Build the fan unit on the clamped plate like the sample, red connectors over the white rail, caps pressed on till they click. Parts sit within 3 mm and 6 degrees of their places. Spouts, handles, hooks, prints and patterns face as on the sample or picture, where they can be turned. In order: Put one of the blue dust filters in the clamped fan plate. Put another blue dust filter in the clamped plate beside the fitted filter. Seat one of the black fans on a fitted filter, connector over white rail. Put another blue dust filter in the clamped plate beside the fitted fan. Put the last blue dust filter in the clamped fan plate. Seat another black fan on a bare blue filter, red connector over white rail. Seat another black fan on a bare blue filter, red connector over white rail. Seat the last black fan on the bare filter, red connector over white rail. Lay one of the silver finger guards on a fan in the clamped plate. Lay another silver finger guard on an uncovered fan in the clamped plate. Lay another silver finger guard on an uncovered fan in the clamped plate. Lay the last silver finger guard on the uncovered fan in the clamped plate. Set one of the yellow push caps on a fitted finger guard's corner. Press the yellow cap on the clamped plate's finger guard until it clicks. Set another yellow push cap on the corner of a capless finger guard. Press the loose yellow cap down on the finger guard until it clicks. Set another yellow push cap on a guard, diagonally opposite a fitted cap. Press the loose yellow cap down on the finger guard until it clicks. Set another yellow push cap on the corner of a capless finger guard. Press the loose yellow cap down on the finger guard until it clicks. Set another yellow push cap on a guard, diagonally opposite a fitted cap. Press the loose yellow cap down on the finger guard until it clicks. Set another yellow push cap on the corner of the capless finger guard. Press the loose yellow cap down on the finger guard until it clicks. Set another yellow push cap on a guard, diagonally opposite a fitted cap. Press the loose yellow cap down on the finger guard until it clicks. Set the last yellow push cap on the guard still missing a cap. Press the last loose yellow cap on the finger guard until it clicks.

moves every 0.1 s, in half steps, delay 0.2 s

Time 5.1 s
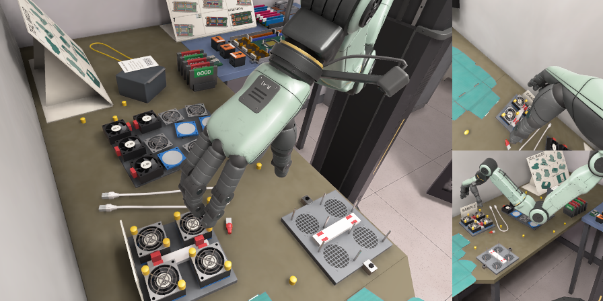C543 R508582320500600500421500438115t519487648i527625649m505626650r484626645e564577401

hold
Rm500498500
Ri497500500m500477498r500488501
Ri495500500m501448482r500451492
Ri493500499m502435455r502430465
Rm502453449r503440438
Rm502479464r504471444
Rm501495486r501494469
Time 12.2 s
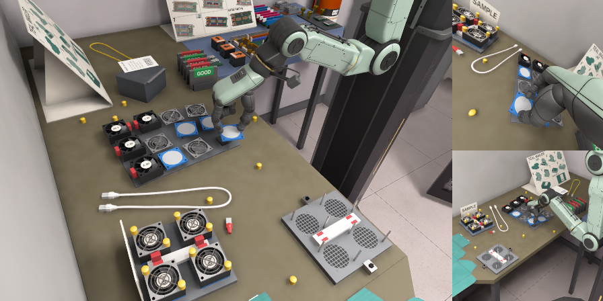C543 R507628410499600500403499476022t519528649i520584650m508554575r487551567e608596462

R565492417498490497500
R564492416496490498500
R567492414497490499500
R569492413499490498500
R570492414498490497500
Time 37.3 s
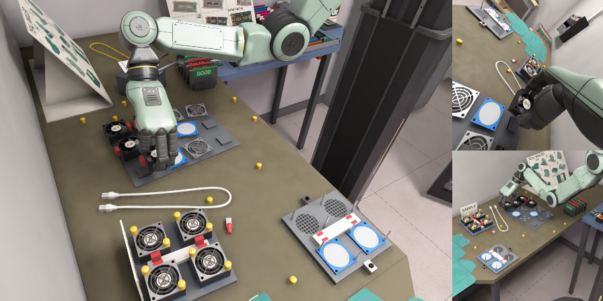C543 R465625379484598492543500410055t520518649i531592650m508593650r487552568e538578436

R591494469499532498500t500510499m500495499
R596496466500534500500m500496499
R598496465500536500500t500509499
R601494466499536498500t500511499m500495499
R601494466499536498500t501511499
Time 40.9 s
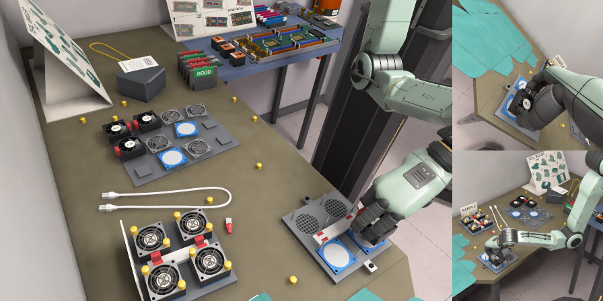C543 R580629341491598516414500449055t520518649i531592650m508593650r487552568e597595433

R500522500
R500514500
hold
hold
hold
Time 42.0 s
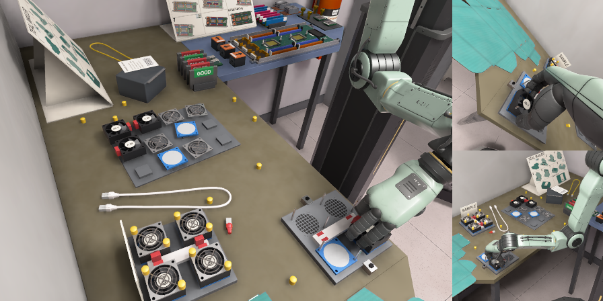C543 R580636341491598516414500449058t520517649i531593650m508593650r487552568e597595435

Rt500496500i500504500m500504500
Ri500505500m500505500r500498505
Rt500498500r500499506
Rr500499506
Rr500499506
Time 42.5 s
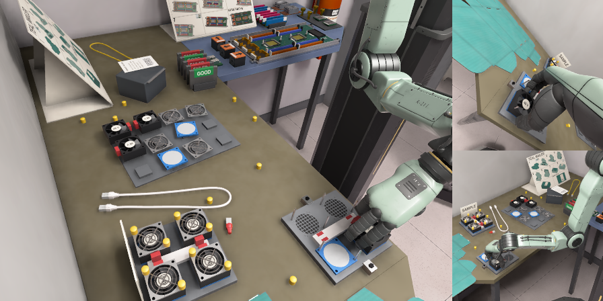C543 R580636341491598516414500449063t520514649i531596650m509596650r487552568e597595435

Rr500498505
R500492500r500498505
R500470500
R500452500
R500444500
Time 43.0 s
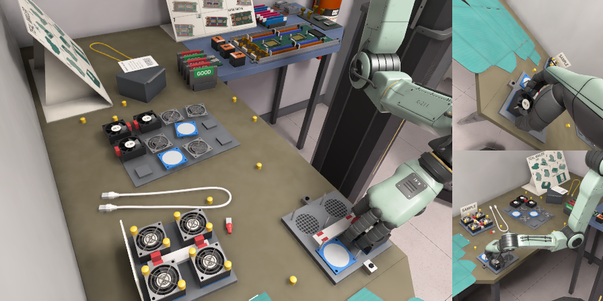C543 R580635341491598516414500449067t519513649i531599650m509599650r487549578e597595434

R500454500
R500476500
hold
hold
hold
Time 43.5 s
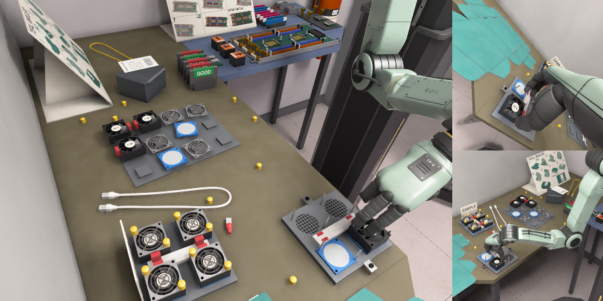C543 R580624341491598516414500449067t519513649i531599650m509599650r487548580e598594432

Rt500498500i499503501m499496499
Rt500491501i496511502m498480490
Rt500482501i494515501m498461470
Rt500478499i493520498m500460452
Rt500483498i492515497m502475453
hold
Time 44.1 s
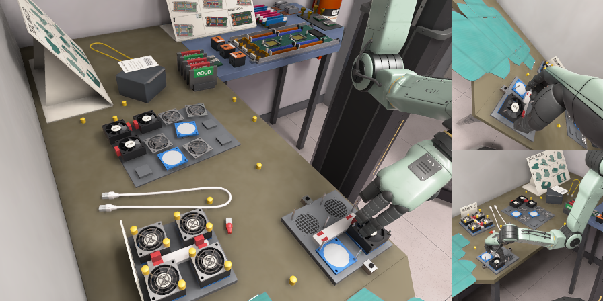C543 R580624341491598516414500449071t519504650i527610652m506577638r487548580e598594432

hold
Rm500500496
Rt500501500i500499500
R488492507t500504501i500496501
R471482515497500499500t500507501i500493501
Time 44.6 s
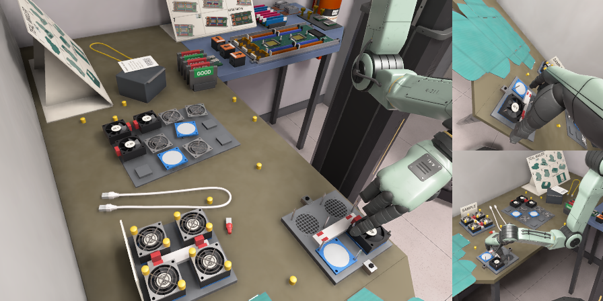C543 R580624341491598516414500449081t519487648i520623649m508552591r487548580e598594432

R445484525496498498500t500510501i500493500
R420492538496498498500t500511500i500495498
R406500546496500498500t500511500i500497498
R403504548496500498500t500511500i500496499
R403504548497498499500t500511500i500493500
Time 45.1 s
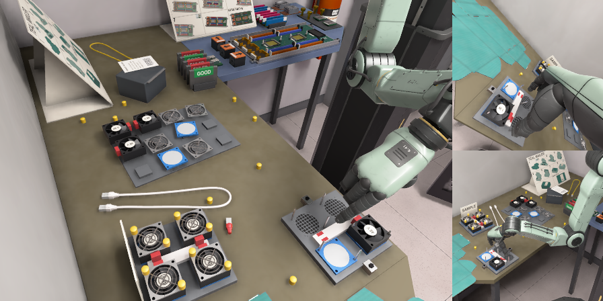C543 R568621346492599513414500448064t519498649i520610651m508552590r487548580e595596438

R405504547496498500500t500511500i500490500
R405506547496500500500t500510500i500489500
R403506548496500500500t500510500i499489500
R403506548497498499500t500499500i500499500
R402506546497498499500t501507499i501492499m500500498r500500498
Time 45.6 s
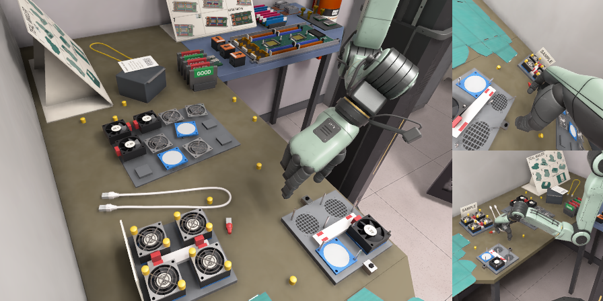C543 R541622359495599510415501447042t519515649i520600650m508552590r487548580e593597449

R402508546496500500500t500499500i500498500m500500499r500501500
R402508546496500500500t500504500i500495500m500500501r500500501
R405506547497500499500t500506500i500494500m501500500r500500501
R404506545497500499500t500499500i499500500m500500501
R402508546496498500500t500501500i500498500
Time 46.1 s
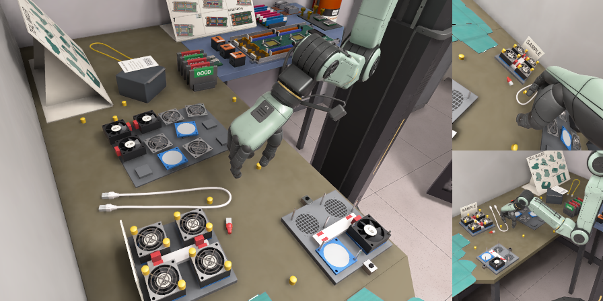C543 R514624373497600506416501446033t520520649i520592650m508552589r487549579e591597450

R402508546496498500500t500498500i500502500
R405508547497500499500
R405506547497500499500
R410512544497500499500
R418522539497500499500
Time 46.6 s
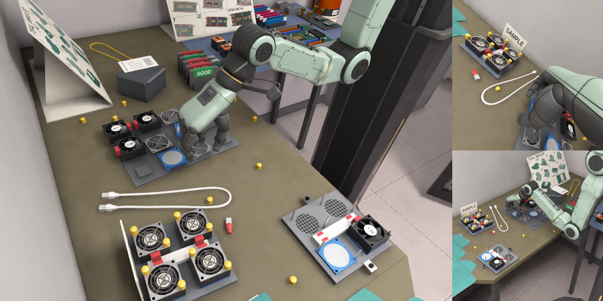C543 R490626384499600503416500445030t520522649i520589650m508552590r487548580e581596446

R444530526497500499500
R471534515
R491524505
R500508500
hold
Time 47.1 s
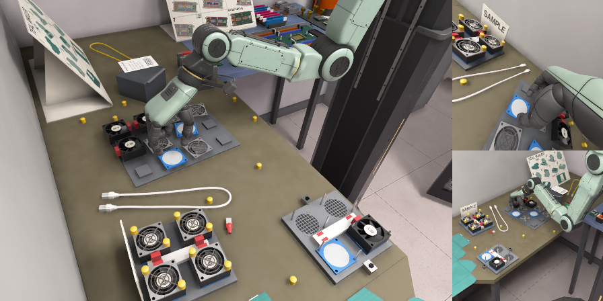C543 R469633394501600500417501445030t520522649i520590650m508552590r487548580e570593445

hold
R499510498
R499520498
R502524499
R502520499
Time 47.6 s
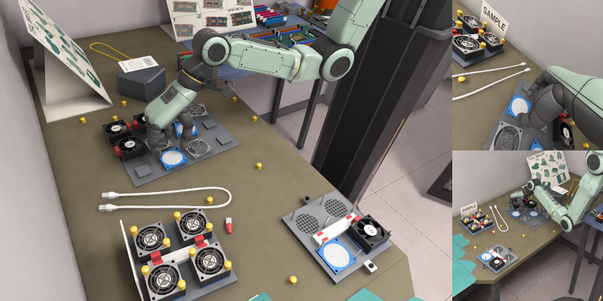C543 R469635394500600500417500445030t520522649i520590650m508552590r487548580e570594445

R500512500
hold
R500500500
hold
Rt500502500i500499500
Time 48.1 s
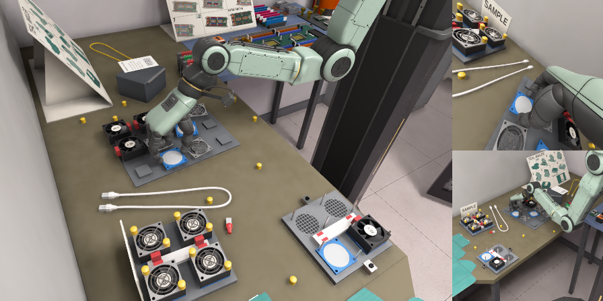C543 R469639394500600500417500445031t520522649i520590650m508552590r487548580e571594445

Rt500505500i500496500
Ri500492500
Rt500505500i500496500
Rt500504500i500496500
Rt500504500i500496500
Rt500504500
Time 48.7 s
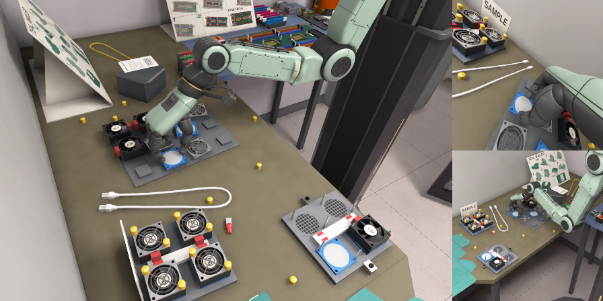C543 R469639394500600500417500445023t520527649i520585650m508552590r487548580e571594445

Rt500502499i500498499
Rt500507498i501493498m500500497r500500498
Rt500511497i501488497m500499496r500500496
Rt501513498
Rm500500496r500500496
Ri502487498m500500496r500500497
Rm500500496r500500497
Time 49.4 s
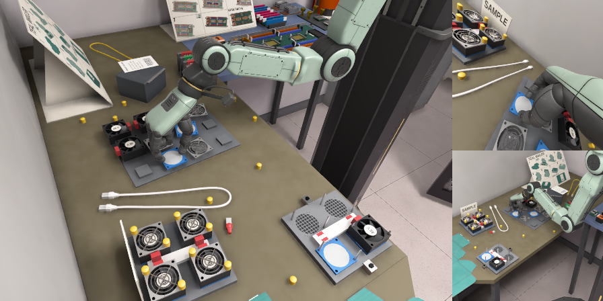C543 R469639394500600500417500445021t520528648i520584650m508552586r487549576e571594445

Rm500500496r500501497
hold
Rm500500496r500501497
hold
R500498500m500501497r500501497
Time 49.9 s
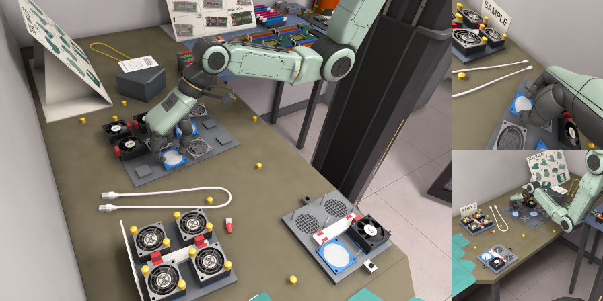C543 R469639394500600500417500445021t520528649i520584650m508552580r487549572e571594445

R500480500
R506460499
R531448489m500501499r500501499
R561448481
R585462471
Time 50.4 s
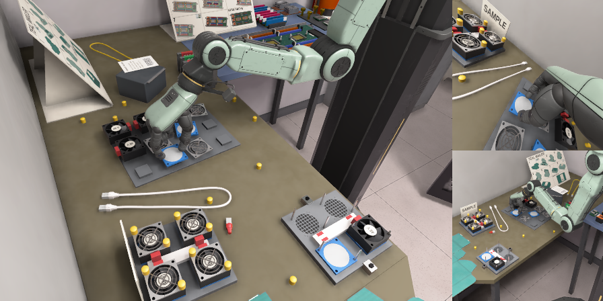C543 R469634394500600500417500445022t520528649i520584650m508553577r487551568e571594445

R598480465499502498500
R603492462
R604494464
R602494465499500498500
R602494465
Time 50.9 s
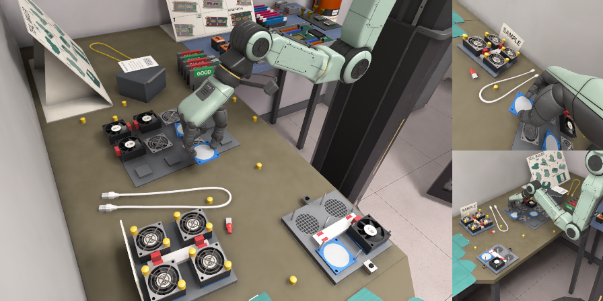C543 R492625386500600499416499446022t520528649i520584650m508554576r487551568e585596449

R604494464498502497500
R603494462
R601496463
R602496465
R601494466499500498500
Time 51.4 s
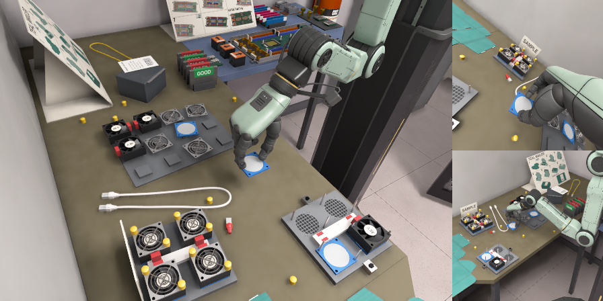C543 R521624376500600499415499447022t520528649i520584650m508554576r487551568e597597457

R598494465498500497500
R595496465498500497500
R594498466
R590502468
R585510471501502497500
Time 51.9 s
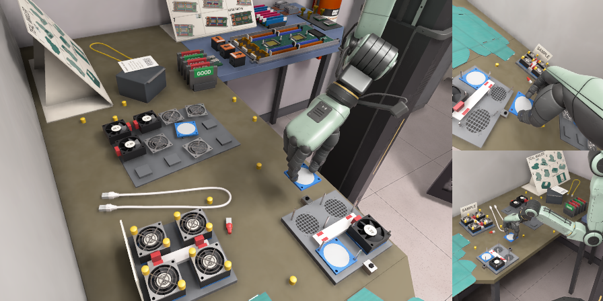C543 R549622367500600497415499448022t520528649i520584650m508554576r487551568e598596464

R563520477
R534528487
R513524495498498497500
hold
hold
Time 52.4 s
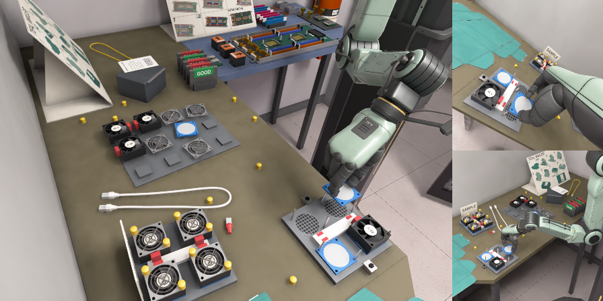C543 R567626360501600498414499449022t520528649i520584650m508554576r487551568e595597462

hold
R501504497
R501508497500502500500
R500510500
R500512500
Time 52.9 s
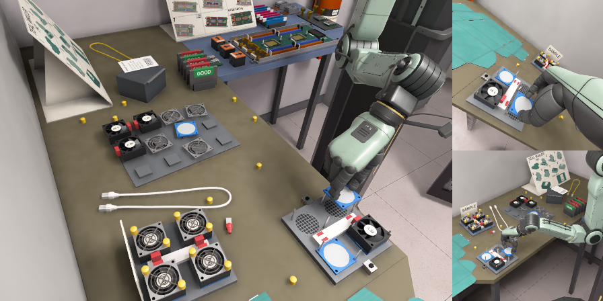C543 R568627360502600497415500448022t520528649i520584650m508554576r487551568e595597463

R500520500
R500528500
R500532500
R501532502
R501526502
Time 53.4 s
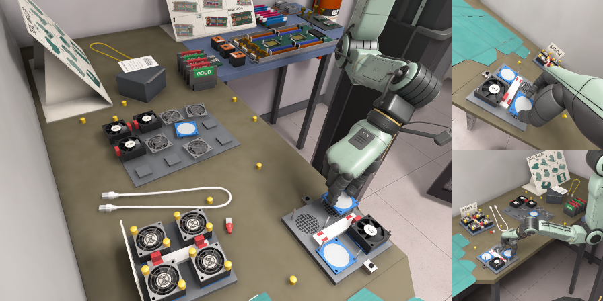C543 R568632360502600497414500449022t520528649i520584650m508554576r487551568e595596464

R500518500
R500510500
hold
hold
hold
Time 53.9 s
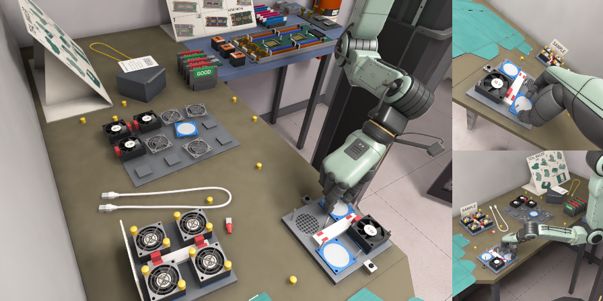C543 R568638360502600497414500449022t520528649i520584650m508554576r487551568e595596466

Rt500511497i501489497m500500501r500500501
Rt500504499i500496499m500499506r500498505
Rt500497500i500503500m500499510r500500508
Rt500494500i500506500m500501509r500498510
Rt500493500i500507500m500500505r500498508
Rt500496500i500504500m500500503
Rm500500502
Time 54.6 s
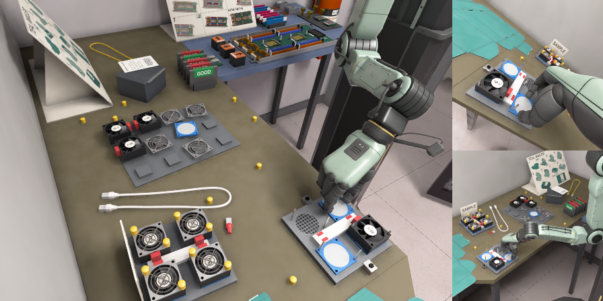C543 R568639360502600497414500449025t520526649i520587650m508553585r487550575e595596466

Rm500500503
hold
hold
R500488500
R500468500
R490444503
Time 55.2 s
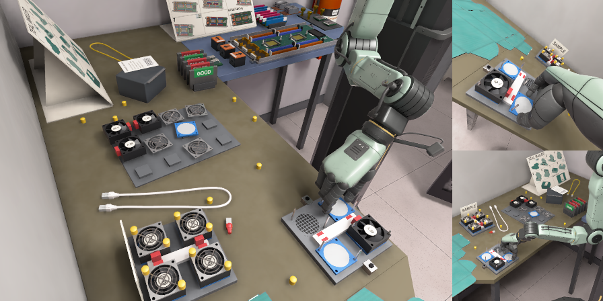C543 R568639360502600497414500449031t519522649i520591650m508553589r487548580e595596466

R477426509500504500500
R454434520501506502500
R423464534503508501500
R405490544503508501500
R401502549501508502500
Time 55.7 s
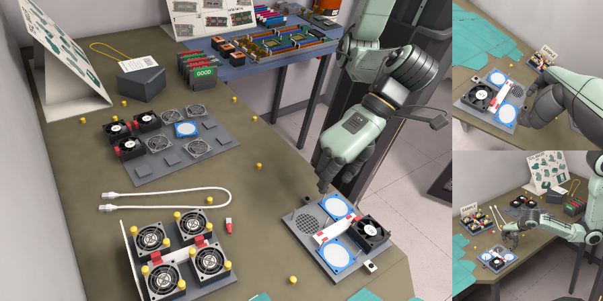C543 R560623363501600497413500451031t519522649i520591650m508553589r487548580e596597463

R402504551501508502500
R405506551501508502500
R406506553501508502500
R405506556502508503500
R407506559502508503500
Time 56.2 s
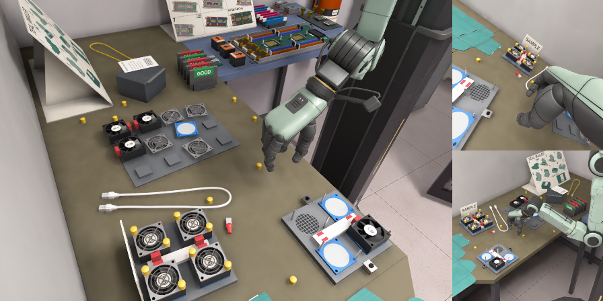C543 R533623377502600498409501458031t519522649i520591650m508553589r487548580e600596464

R410508565501508502500
R412508568501510502500
R415508569502510503500
R415506569502508503500
R417506572503508501500
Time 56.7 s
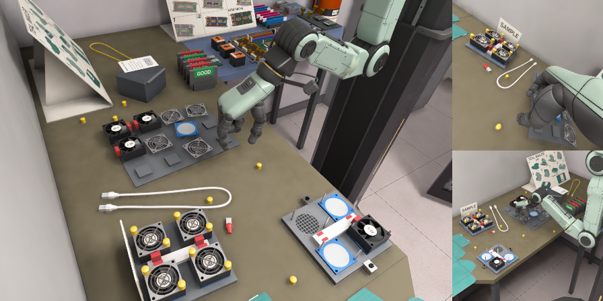C543 R509625395502600498406501465031t519522649i520591650m508553589r487548580e600597459

R417506572503508501500
R420508573502508503500
R423512571502508503500
R428518566503508501500
R443526550503506501500
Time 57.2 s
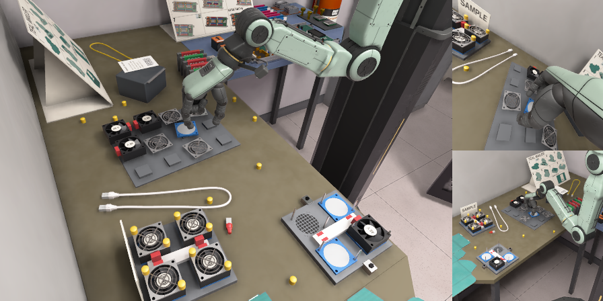C543 R486627415501600499404500472031t519522649i520591650m508553589r487548580e592597453

R468534528
R488530512
R498514501
R502504499
hold
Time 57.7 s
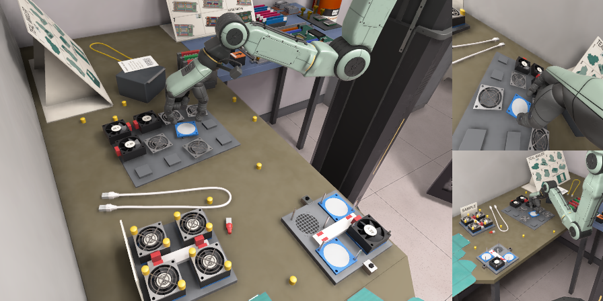C543 R475634424501600500403501475031t519522649i520591650m508553589r487548580e585596453

hold
R497510499
R498520501
R500522500
R500520500
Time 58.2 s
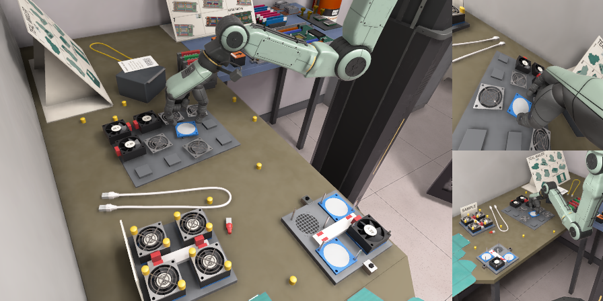C543 R475635424500600500403500475031t519522649i520591650m508553589r487548580e585596453

R500512500
R500504500
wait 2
Rt500504500i500496500
Rt500505500i500493500
Rt500505500
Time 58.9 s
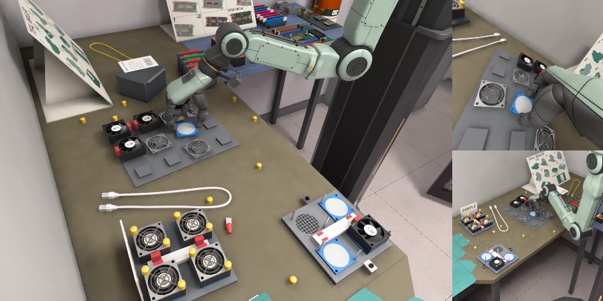C543 R475639424500600500403500475031t519522649i520591650m508553589r487548580e586597453

Rt500504500i500495500
Rt500504500i500494500
Rt500504500
Rt500502499i500497499
Rt500506498i501493498m500500498r500501498
Rt501511497i502488497m500499496r500500496
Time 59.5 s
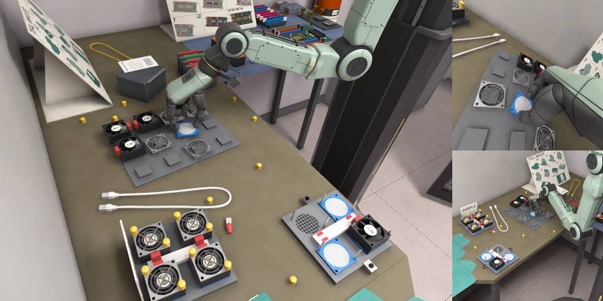C543 R475639424500600500403500475022t520527649i520584650m508553589r487548580e586597453

Rt501514497i502486497
Rm500500496r500500496
Rm500500496r500500497
Rm500500496r500500497
Rm500500496r500500497
hold
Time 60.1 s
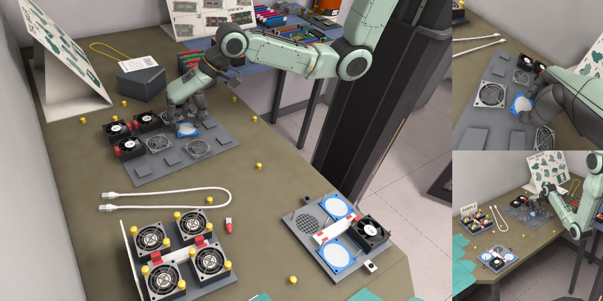C543 R475639424500600500403500475022t520527648i520583650m508552583r487548574e586597453

Rm500500496r500501497
hold
Rm500501497r500501497
R500490500
R500470500
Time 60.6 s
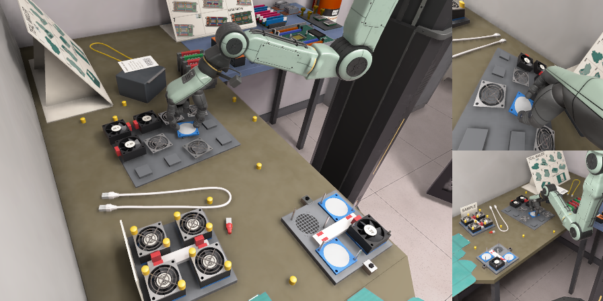C543 R475639424500600500403500475022t520527648i520583650m508552578r487549570e586597453

R511452487498498501500m500501499r500502499
R534444464498494501500
R557454443500492500500
R569474429499492498500
R575490423499490498500
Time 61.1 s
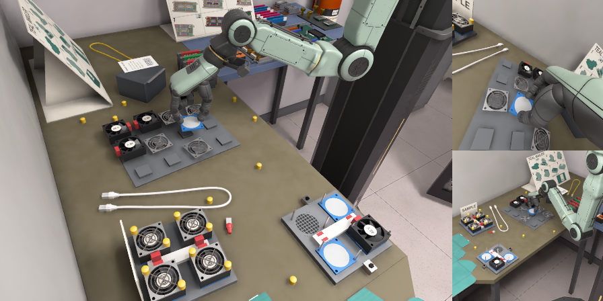C543 R480628419499600500404499472023t520527649i520583650m508554576r487551568e587597453

R577494422499490498500
R577494422499492498500
R577494422498492497500
R576494420496492498500
R577494422497492499500
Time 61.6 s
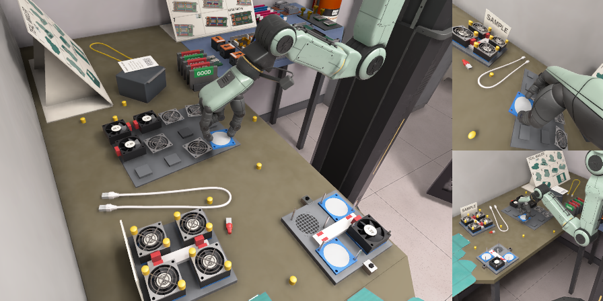C543 R501625398500600500406500465023t520527649i520583650m508554576r487552568e596597455

R577494422499490498500
R576494420498490497500
R574494421498492497500
R574494421497492499500
R577496422497490499500
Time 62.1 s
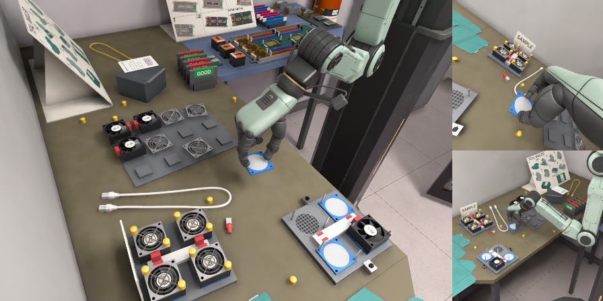C543 R523623376500600499410500457023t520527649i520583650m508554576r487552568e597597457

R577496422498490497500
R574498424498492497500
R568504430499492498500
R550514447499494498500
R527526470
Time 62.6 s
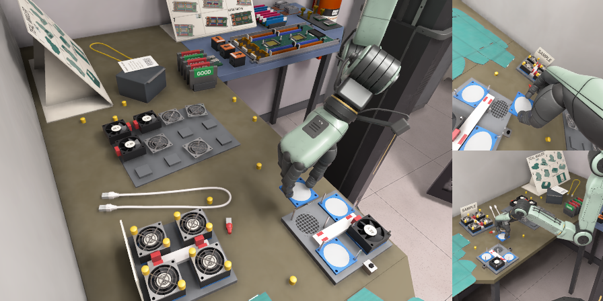C543 R543622354501600498413499450023t520527649i520583650m508554576r487552568e593597451

R512526488
R503514498499498498500
hold
hold
hold
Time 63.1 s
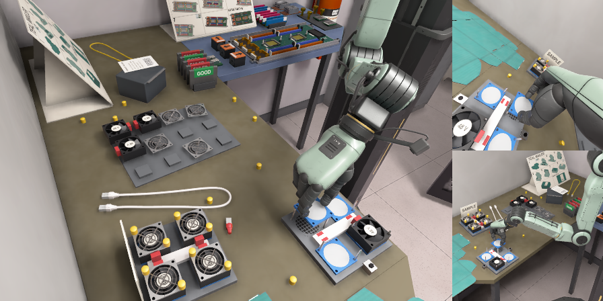C543 R549627348501600497414500448023t520527649i520583650m508554576r487552568e593597448

R497500499500502500500
R496502500
R498504501
R500506500
R500508500
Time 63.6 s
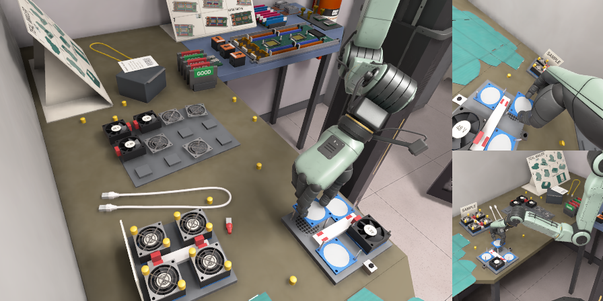C543 R549627348502600497414500449023t520527649i520583650m508554576r487552568e593597448

R500512500
R500520500
R500526500
R500530500
R500532500
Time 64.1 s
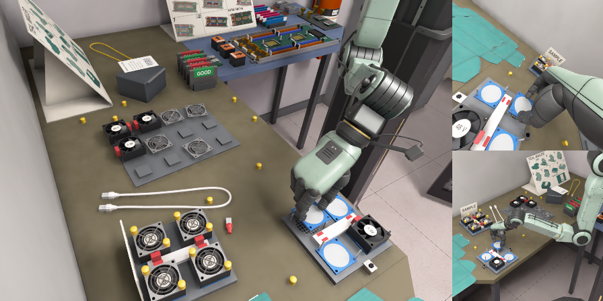C543 R549631348502600497414500449023t520527649i520583650m508554576r487552568e593597449

R500526500
R500518500
R500510500
hold
hold
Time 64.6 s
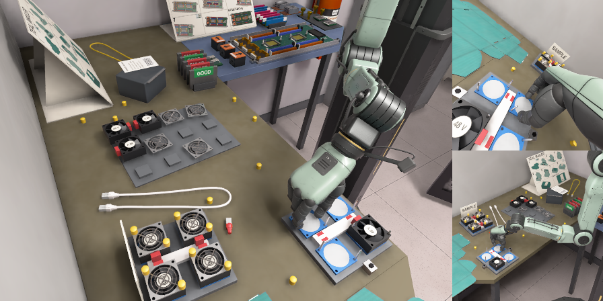C543 R549638348502600497414500449023t520527649i520583650m508554576r487552568e594597451

hold
Rt501512498i501489497m500500501
Rt500505499i500496499m500499506r500498505
Rt500498500i500504500m500500507r500499506
Rt500495500i500507500m500498510r500497509
Ri500508500m500499507r500498508
Ri499504500m500499506
